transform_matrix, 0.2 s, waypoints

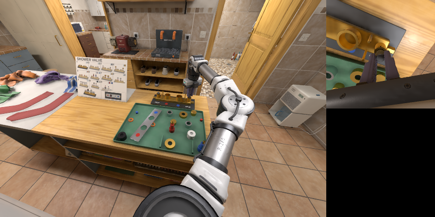R 902 -2 950, 1 0 -100, 60 -80 1, 16. Base. Camera 251 21 1381, 72 19 -67, 25 -97 0
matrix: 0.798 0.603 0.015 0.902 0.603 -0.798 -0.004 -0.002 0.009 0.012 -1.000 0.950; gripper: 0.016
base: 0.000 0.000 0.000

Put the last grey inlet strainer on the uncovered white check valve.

matrix: 0.798 0.603 0.015 0.902 0.603 -0.798 -0.004 -0.002 0.010 0.012 -1.000 0.945; gripper: 0.000
